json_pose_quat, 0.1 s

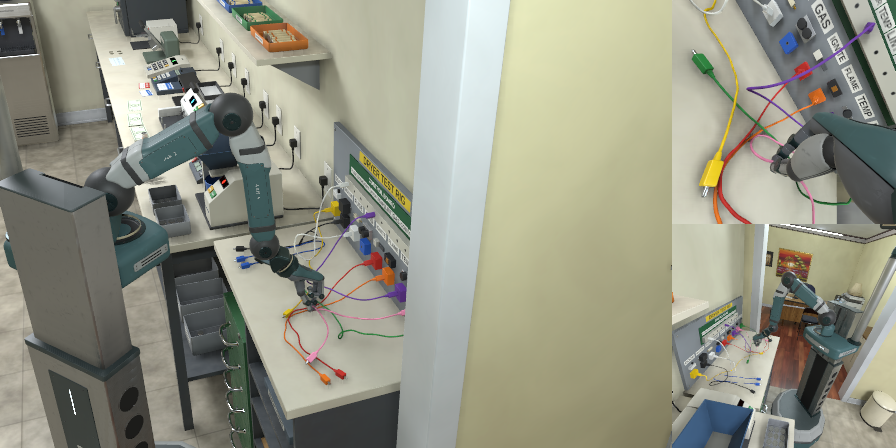R 359 -364 869, -13 -20 -97, 84 -54 0, 0, tips 17 42 125, 20 51 126, 6 45 63. Base. Camera -946 -1194 2007, 75 44 -50, 50 -86 0
{"arm": {"position": [0.359, -0.364, 0.869], "rotation": [0.057, 0.872, 0.475, -0.108], "gripper": 0.000, "thumb": [0.017, 0.042, 0.125], "index": [0.020, 0.051, 0.126], "middle": [0.006, 0.045, 0.063]}, "base": [0.000, 0.000, 0.000]}

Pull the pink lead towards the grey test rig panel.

{"arm": {"position": [0.363, -0.358, 0.862], "rotation": [0.058, 0.870, 0.478, -0.108], "gripper": 0.001, "thumb": [0.017, 0.059, 0.118], "index": [0.019, 0.034, 0.118]}}
